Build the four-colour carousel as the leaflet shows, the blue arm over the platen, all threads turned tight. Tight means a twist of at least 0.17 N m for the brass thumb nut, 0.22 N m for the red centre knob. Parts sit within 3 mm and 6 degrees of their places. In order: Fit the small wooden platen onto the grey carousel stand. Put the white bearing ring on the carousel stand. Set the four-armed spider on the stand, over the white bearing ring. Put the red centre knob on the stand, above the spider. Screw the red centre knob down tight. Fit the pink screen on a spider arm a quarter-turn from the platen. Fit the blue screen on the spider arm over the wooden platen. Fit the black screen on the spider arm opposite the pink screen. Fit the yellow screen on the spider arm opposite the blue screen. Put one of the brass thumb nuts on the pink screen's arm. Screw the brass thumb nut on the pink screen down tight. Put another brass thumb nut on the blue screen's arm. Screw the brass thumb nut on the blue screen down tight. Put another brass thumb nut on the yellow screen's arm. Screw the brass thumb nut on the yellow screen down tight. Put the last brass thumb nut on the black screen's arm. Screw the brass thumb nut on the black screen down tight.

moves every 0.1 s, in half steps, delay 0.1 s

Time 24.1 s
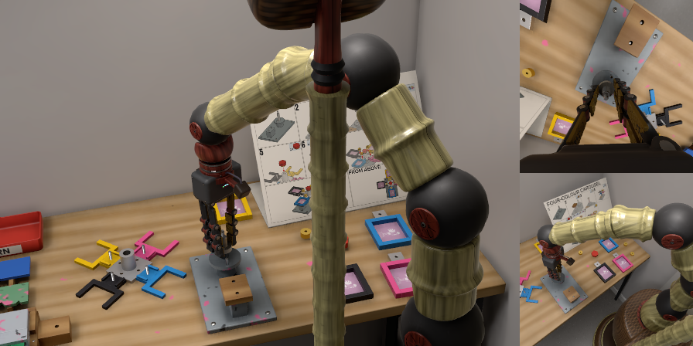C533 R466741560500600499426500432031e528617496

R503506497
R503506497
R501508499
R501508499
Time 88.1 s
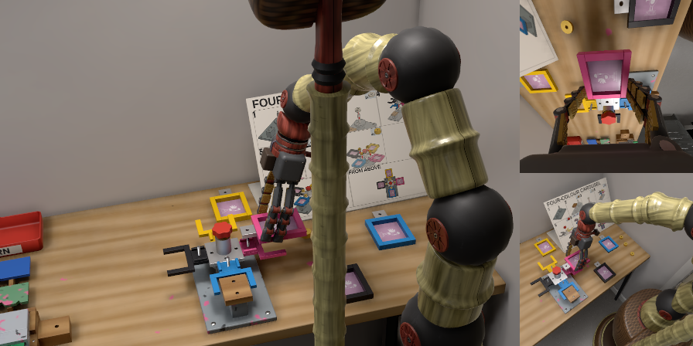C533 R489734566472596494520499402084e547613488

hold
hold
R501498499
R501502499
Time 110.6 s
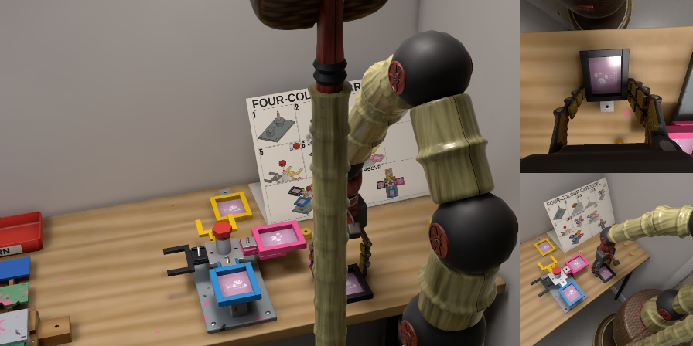C533 R526760554500600499403500477084e550614487

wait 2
R503486497
R503472497
R501446499
R497422500500504500500
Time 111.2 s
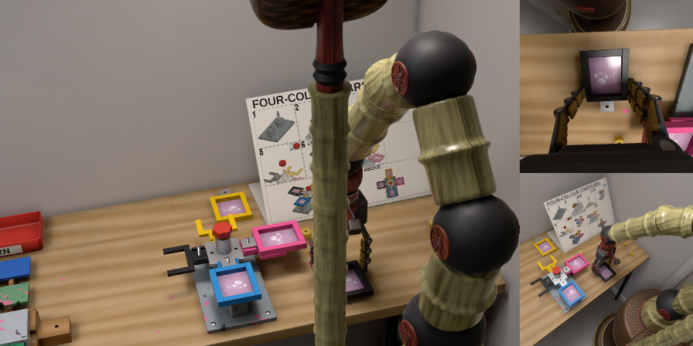C533 R526756553500600499403500477084e551613485

R486400500500510500500
R470390499500518500500
R449392500499528501500
R431402502499538501500
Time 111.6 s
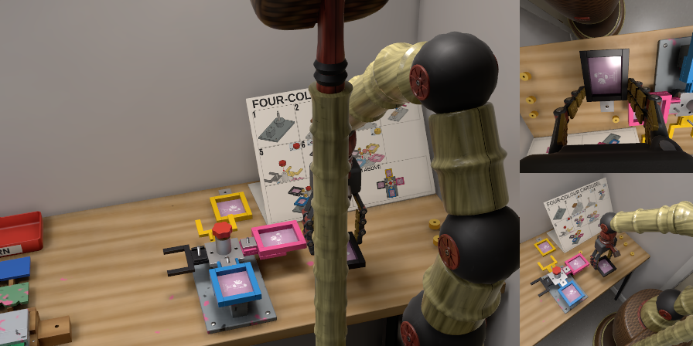C533 R522735553500600500401500487084e555609473

R417418502497546500500
R405430502499552501500
R398444501499556501500
R395456501499558501500
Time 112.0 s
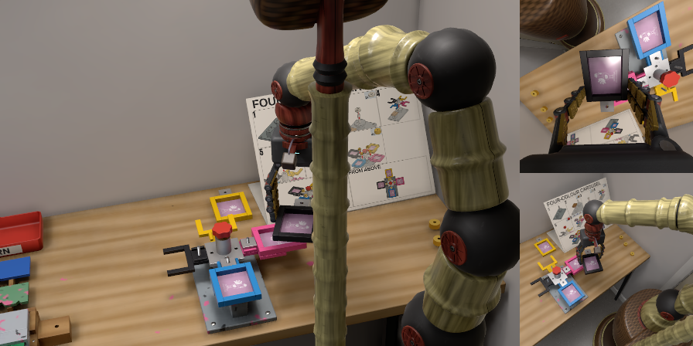C533 R502718554501600500403501523084e554607472

R393470501500558503500
R390478501500560503500
R391488499500560503500
R393500501500560503500
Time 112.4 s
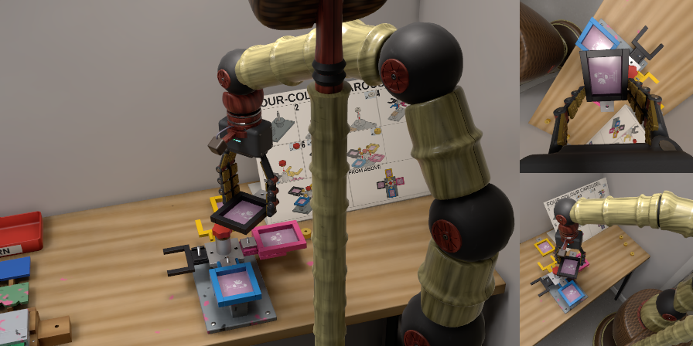C533 R479712555501600499422501563084e545607480

R393514501500560503500
R393526501501558501500
R402546499501554501500
R417562499500546503500
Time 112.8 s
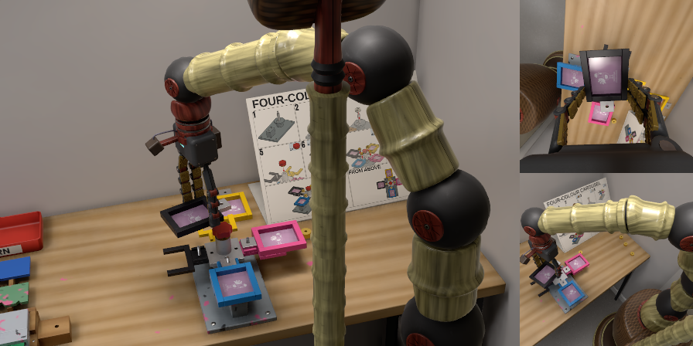C533 R455717555502600500456501590084e531611489

R441572500501534504500
R466570500501520504500
R486552497500510503500
R497532497
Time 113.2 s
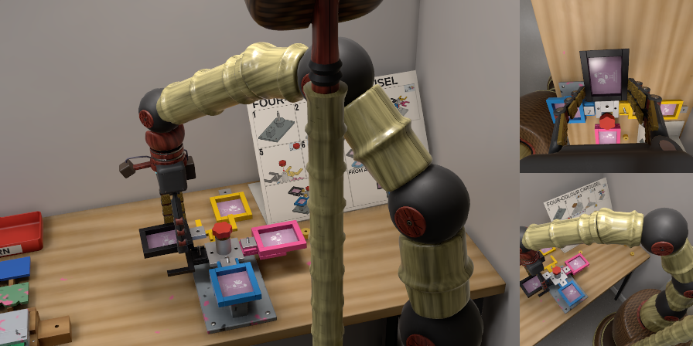C533 R444732555501600499477501597084e519618495

R500514497
hold
hold
hold
R501500499
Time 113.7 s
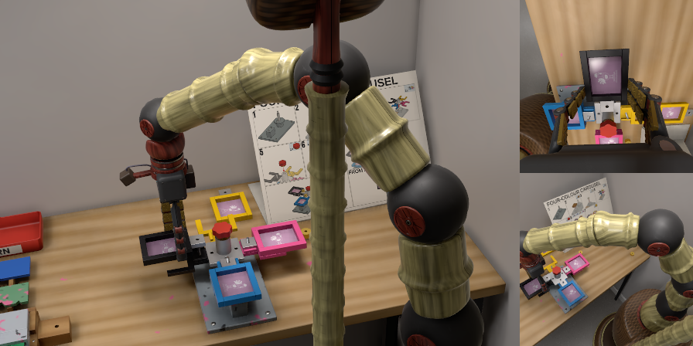C533 R444735555500600499478501598084e518619497

R503504500501500501500
R503506500
R503506497
R503508497
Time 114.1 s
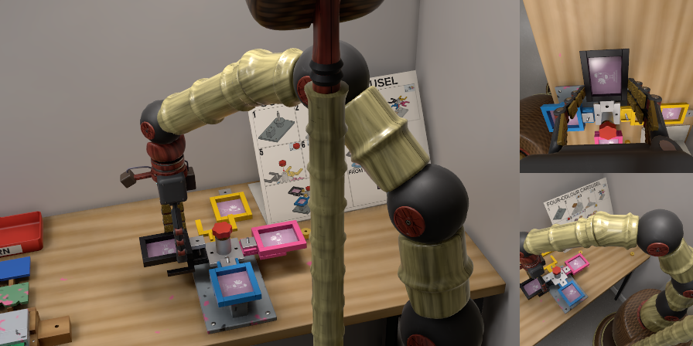C533 R444736556500600500478500598084e518619497

R503508497
R501508499
R501508499
R503508497
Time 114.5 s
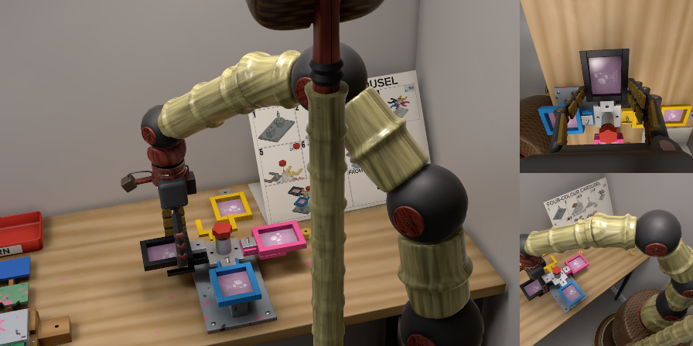C533 R444739555500600500478500598084e517620497

R503506497
R503506497
R501506499
R501508499
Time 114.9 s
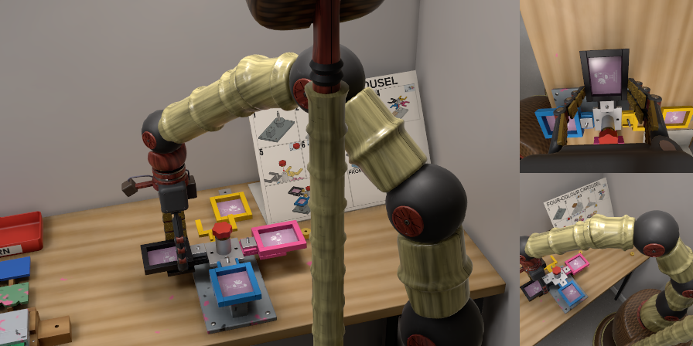C533 R444741555500600500478500598084e516621498

R501508499
R503504497
hold
hold
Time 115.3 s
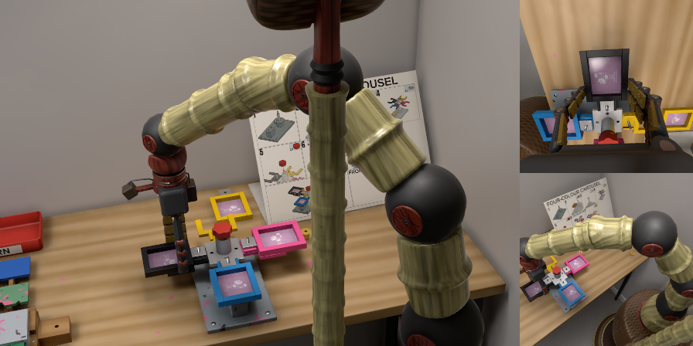C533 R443743555500600500478500598084e516621498

R503502497500500500510
hold
R503500497
hold
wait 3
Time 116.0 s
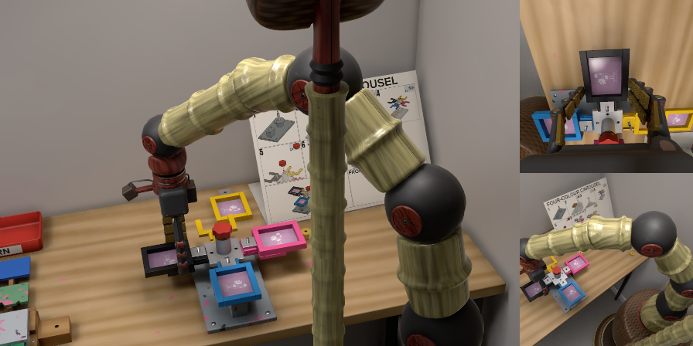C533 R443743555500600500478500598094e515621498

hold
R503496500
hold
hold
R504496499
